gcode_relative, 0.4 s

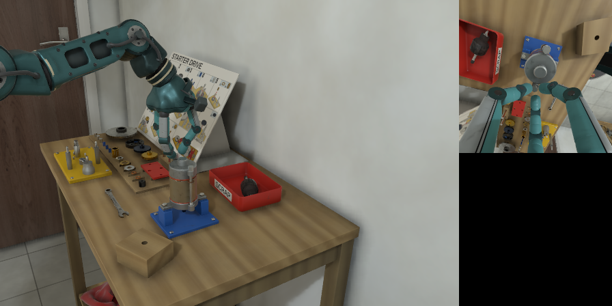R 567 66 159, 4 1 -100, -95 32 -4, 14, tips 0 -15 152, 13 8 152, -13 8 152. Base. Camera 187 -659 494, 54 75 -39, 81 -58 2

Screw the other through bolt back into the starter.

G91 G1 X0.5 Y-1.1 Z-8.5 A-0.1 B-0.3 C1.7 S8.0
M100 (thumb) 0.0 1.5 1.0
M100 (index) -2.0 -0.4 0.2
M100 (middle) 2.7 -0.2 0.2
